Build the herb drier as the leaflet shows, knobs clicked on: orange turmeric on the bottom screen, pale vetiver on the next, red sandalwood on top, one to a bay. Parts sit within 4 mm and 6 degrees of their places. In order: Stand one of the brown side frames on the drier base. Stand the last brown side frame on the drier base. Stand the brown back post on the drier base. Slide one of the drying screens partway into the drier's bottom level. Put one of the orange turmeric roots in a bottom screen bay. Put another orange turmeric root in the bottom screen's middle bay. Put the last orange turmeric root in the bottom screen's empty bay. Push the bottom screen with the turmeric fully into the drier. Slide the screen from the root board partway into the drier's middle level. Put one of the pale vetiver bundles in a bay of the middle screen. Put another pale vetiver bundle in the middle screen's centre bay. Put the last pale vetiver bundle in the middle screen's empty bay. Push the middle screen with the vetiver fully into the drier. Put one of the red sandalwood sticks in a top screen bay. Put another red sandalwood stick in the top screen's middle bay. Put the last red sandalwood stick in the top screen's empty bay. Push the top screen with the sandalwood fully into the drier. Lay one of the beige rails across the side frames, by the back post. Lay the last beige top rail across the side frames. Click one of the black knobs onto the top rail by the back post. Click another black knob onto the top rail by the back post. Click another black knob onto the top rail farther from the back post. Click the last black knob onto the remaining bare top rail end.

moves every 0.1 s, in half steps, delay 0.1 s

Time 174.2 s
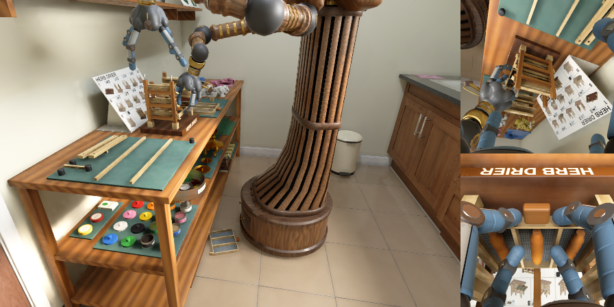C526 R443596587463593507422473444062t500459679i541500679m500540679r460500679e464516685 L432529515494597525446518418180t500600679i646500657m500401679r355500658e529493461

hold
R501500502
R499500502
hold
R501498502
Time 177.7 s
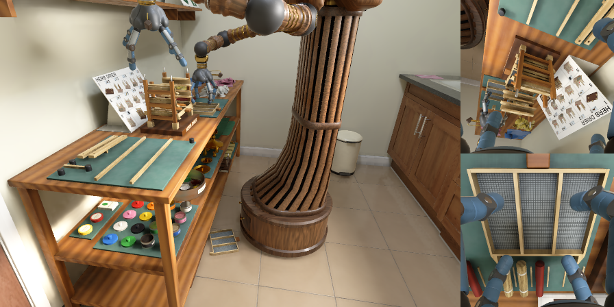C526 R463604656500600500418500442118t500431679i568500679m500568679r432500679e494525755 L432529515494597525446518418180t500600679i646500657m500401679r355500658e529493461

R502540499
R500548500
R502542501e502518493
R502528501
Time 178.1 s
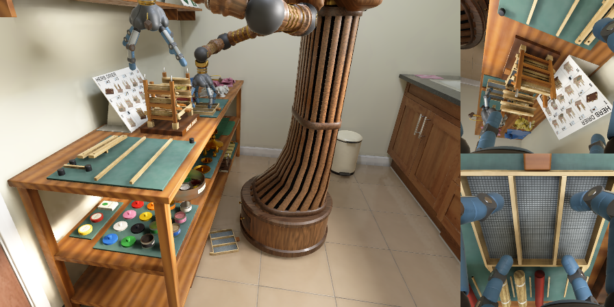C526 R463612656500600500418500442118t500431679i568500679m500568679r432500679e495530754 L432529515494597525446518418180t500600679i646500657m500401679r355500658e529493461

R502514501
hold
Rm500501500
hold
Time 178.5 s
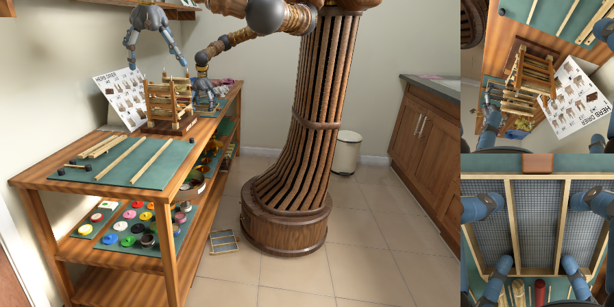C526 R463616656500600500418500442118t500431679i568500679m500569679r432500679e496531754 L432529515494597525446518418180t500600679i646500657m500401679r355500658e529493461

Rt500503500i497500500m500497500r503500500
Rt500505500i495500500m500495500r505500500
Rt500505500
Rt500505500i495500500m500495500r505500500
Rt500505500i495500500m500495500r505500500
Rt500505500i495500500m500495500r505500500
Rt500505500i495500500m500495500r505500500
Rt500502499i497500499m500497499r503501499
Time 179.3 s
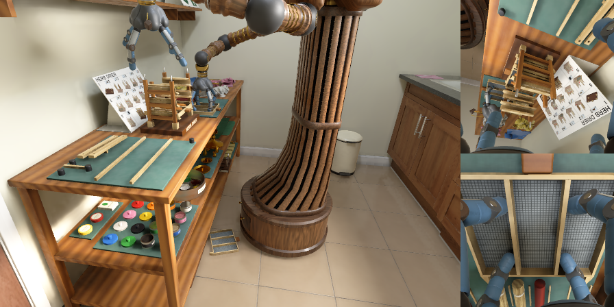C526 R463616656500600500418500442103t500439679i562500679m500562679r439499679e496531754 L432529515494597525446518418180t500600679i646500657m500401679r355500658e529493461

Rt500507499i490500498m499490498r510501498
Rt500511497i483499496m499483496r516501496
Rt500513497i481499496m499481496r518501496
Ri483497496m498483496
Ri484495497m496486497r515505497
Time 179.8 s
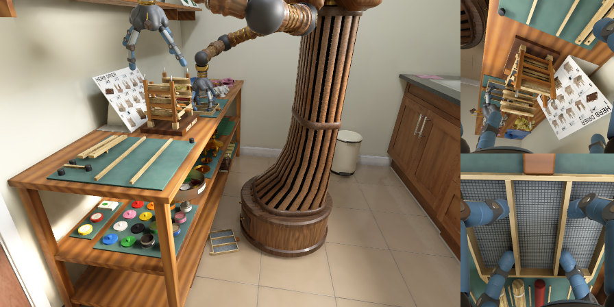C526 R463616656500600500418500442095t500442678i558503678m503557678r443497678e496531754 L432529515494597525446518418180t500600679i646500657m500401679r355500658e529493461

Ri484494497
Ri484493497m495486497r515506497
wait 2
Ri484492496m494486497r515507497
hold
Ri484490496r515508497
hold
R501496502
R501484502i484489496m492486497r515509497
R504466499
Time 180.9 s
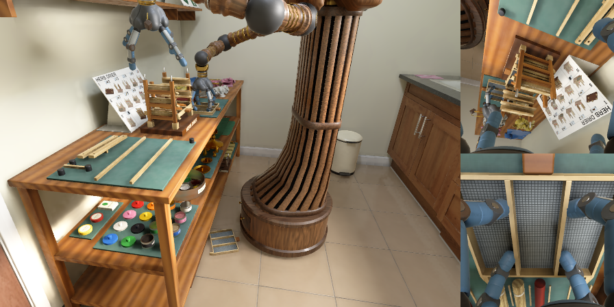C526 R463616656500600500418500442095t500442678i558502678m503557678r443497678e496531754 L432529515494597525446518418180t500600679i646500657m500401679r355500658e529493461

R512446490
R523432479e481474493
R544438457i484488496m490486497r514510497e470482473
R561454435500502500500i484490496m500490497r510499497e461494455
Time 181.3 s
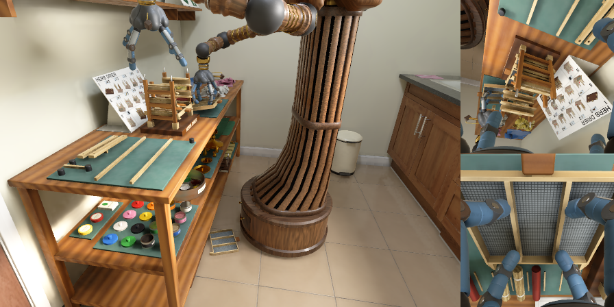C526 R466603652499600500418499443087t500442678i558502678m497548676r453504676e494527753 L432529516494597525446518418180t500600679i646500657m500401679r355500658e529493461

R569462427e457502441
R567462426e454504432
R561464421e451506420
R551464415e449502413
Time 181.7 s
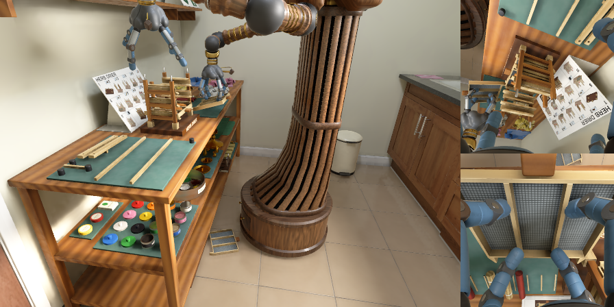C526 R480595635499600500418499443081t500442678i558502678m500542674r458500675e484526742 L432529515494597525446518418180t500600679i646500657m500401679r355500658e529493461

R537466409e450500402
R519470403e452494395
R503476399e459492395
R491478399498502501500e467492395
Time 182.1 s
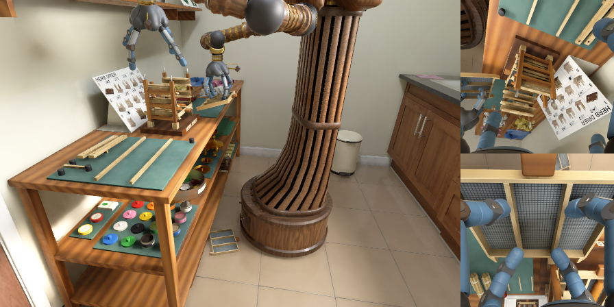C526 R486588614499600501418500443081t500442678i558502678m500542674r458500675e473526720 L432529515494597525446518418180t500600679i646500657m500401679r355500658e529493461

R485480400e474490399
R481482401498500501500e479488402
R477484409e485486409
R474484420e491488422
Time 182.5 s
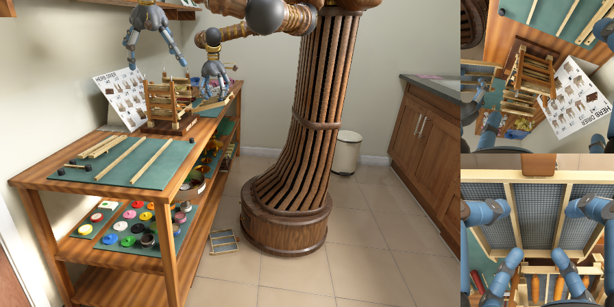C526 R482584592500600501417500444081t500442678i558502678m500542674r458500675e466523696 L432529515494597525446518418180t500600679i646500657m500401679r355500658e529493461

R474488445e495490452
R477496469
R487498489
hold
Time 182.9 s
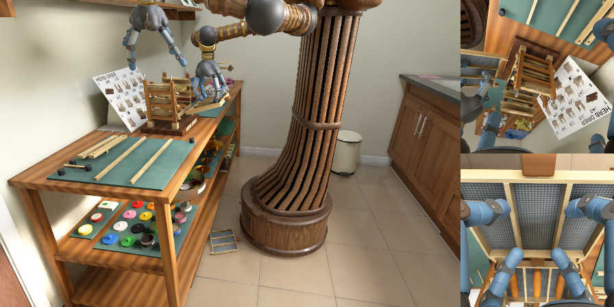C526 R477583580500600501417500444081t500442678i558502678m500542674r458500675e465520684 L432529515494597525446518418180t500600679i646500657m500401679r355500658e528493461

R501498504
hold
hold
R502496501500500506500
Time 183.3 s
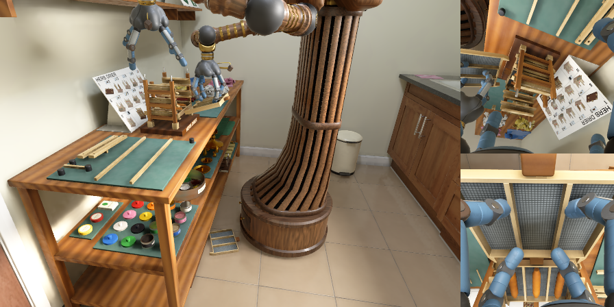C526 R477583580500600500417500444081t500442678i558502678m500542674r458500675e465520684 L432529515494597525446518418180t500600679i646500657m500401679r355500658e529493461

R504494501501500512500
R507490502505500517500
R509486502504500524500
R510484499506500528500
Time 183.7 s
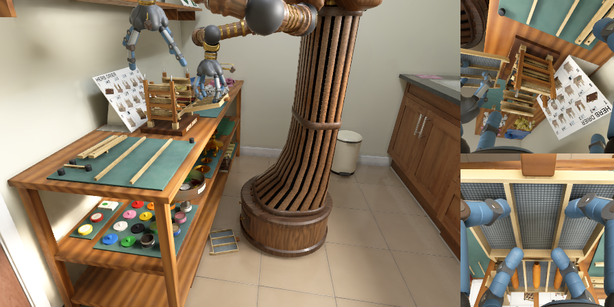C526 R477581580489599502418492444081t500442678i558502678m500542674r458500675e464518682 L432529515494597525446518418180t500600679i646500657m500401679r355500658e529493461

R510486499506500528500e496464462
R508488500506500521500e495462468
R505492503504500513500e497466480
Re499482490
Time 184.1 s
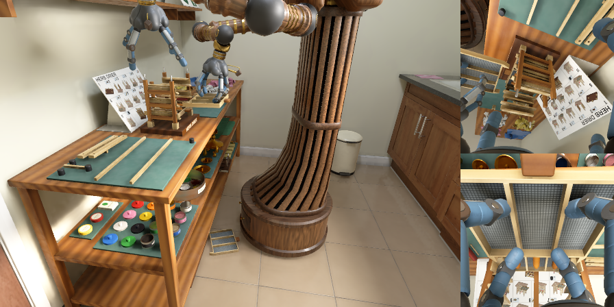C526 R478579580472596506420480443081t500442678i558502678m500542674r458500675e463511675 L432529515494597525446518418180t500600679i646500657m500401679r355500658e529493461

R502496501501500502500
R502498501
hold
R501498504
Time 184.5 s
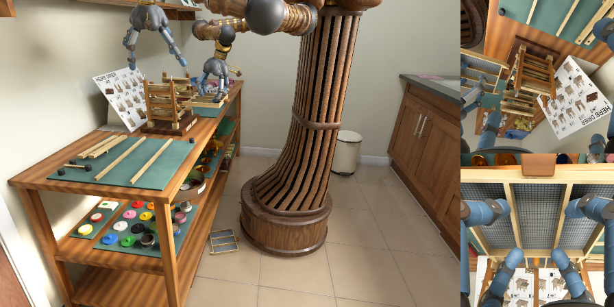C526 R478579580470595506420479443081t500442678i558502678m500542674r458500675e463508673 L432529515494597525446518418180t500600679i646500657m500401679r355500658e528493461

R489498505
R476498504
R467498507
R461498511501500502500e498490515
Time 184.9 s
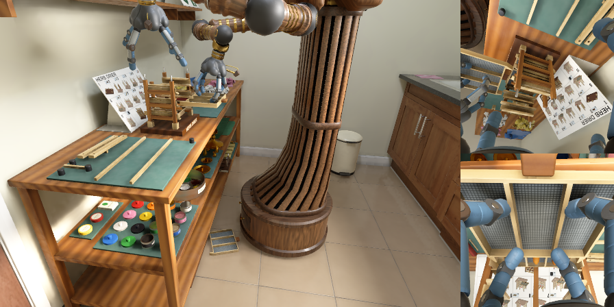C526 R474579580470595506420479443081t500442678i558502678m500542674r458500675e463508675 L432529515494597525446518418180t500600679i646500657m500401679r355500658e529493461

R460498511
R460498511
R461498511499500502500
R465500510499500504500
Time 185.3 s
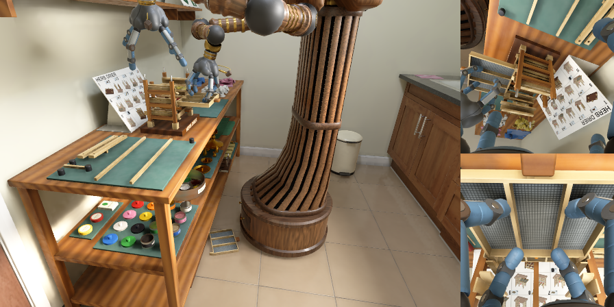C526 R464579583469595507421478443081t500442678i558502678m500542674r458500675e463507679 L432529515494597525446518418180t500600679i646500657m500401679r355500658e529493461

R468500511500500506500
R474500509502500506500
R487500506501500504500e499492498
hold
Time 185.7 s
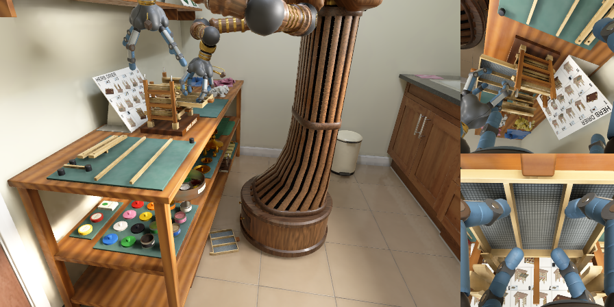C526 R458579584466594507421476443081t500442678i558502678m500542674r458500675e463506681 L432529515494597525446518418180t500600679i646500657m500401679r355500658e529493461

hold
hold
Rt500508498i488493497
Rt500503499i496497499
Rt500499500i501500500m500501500r499500500
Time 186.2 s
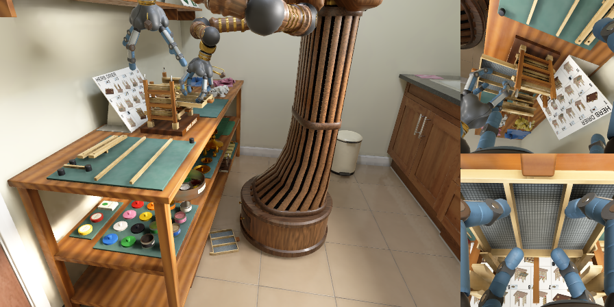C526 R458579584466594507421476443081t500442678i558502678m500542674r458500675e463505681 L432529515494597525446518418180t500600679i646500657m500401679r355500658e529493461

Rt500499500m500502500r498500500
Rt500498500i502499500m500503500r497500500
Rt500498500i502499500m500503500r497500500
Rt500494500i506499500m500509501r491500501
Rt500491500i509498500m500517503r482500503
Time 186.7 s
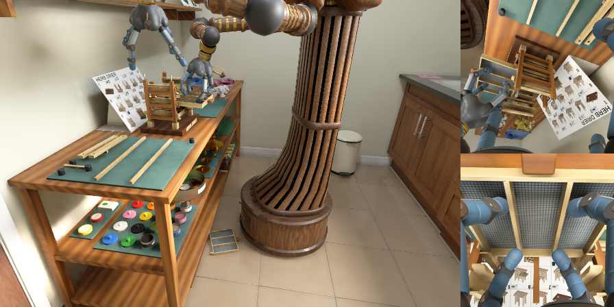C526 R458579584466594507422476443088t500438678i561503678m500545675r455500675e463505681 L432529515494597525446518418180t500600679i646500657m500401679r355500658e529493461

Rt500493500i507498500m500517503r482500503
Rt500498501i502498501m500513503r486500503
Rt500502501m500507502
Rm500504501r496500501
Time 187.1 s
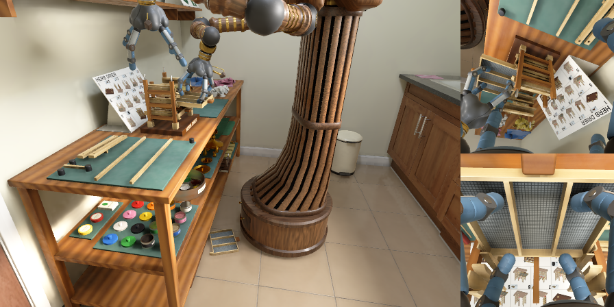C526 R458579584466594507422476443112t500431679i568500679m500563678r437500678e463505681 L432529515494597525446518418180t500600679i646500657m500401679r355500658e529493461

R502494501t500502500i499500500
R504482501
R509470502m500501500
R525460499
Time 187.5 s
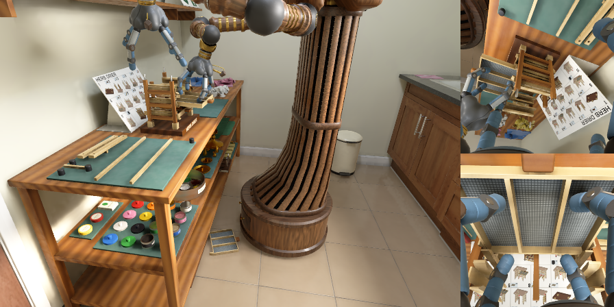C526 R458576584466594507422476443113t500434679i567500679m500566679r434500679e463504681 L432529515494597525446518418180t500600679i646500657m500401679r355500658e529493461

R539456498
R539466498e500480484
R532478497e500468484
R518490499e499476490
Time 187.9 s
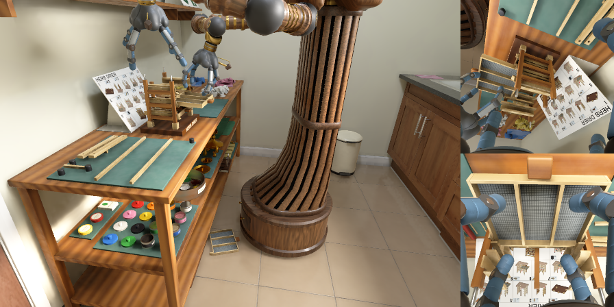C526 R466569583465594507422475443113t500434679i567500679m500566679r434500679e462498679 L432529515494597525446518418180t500600679i646500657m500401679r355500658e529492461

Re500494494
hold
hold
R507498517t500503500i497500500m500497500r503500500
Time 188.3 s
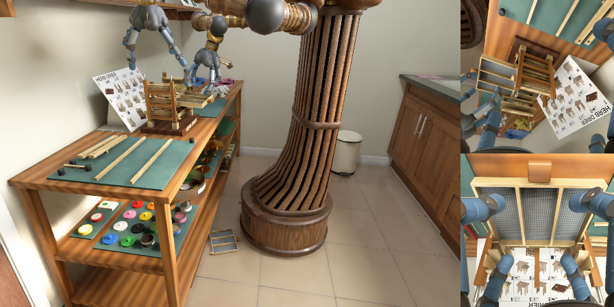C526 R466568583466594507422476443113t500434679i567500679m500566679r434500679e462497678 L432529515494597525446518418180t500600679i646500657m500401679r355500658e529492461

R510496537t500509500i491500500m500492500r508500500
R515496560t500512500i488500500m500488500r512500500e500496552
R520496580t500512500i488500500m500488500r512500500e502494568
R524496593t500512500i487500500m500488500r512500500e506500581
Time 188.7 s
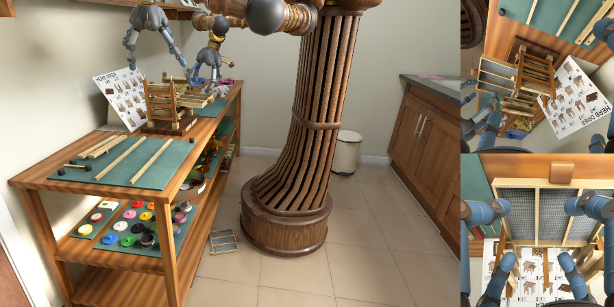C526 R468568592465594507422475443095t500443679i558500679m500558679r442500679e462497685 L432529515494597525446518418180t500600679i646500657m500401679r355500658e529493461

R524496601t500513500i487500500m500488500r512500500e511498590
R521498604t500513500i487500500m500488500r512500500e517498597
R514502604501500498500t500513500i487500500m500488500r512500500e522502608
R497512602500500494500t500513500i487500500m500488500r513500500e533512618
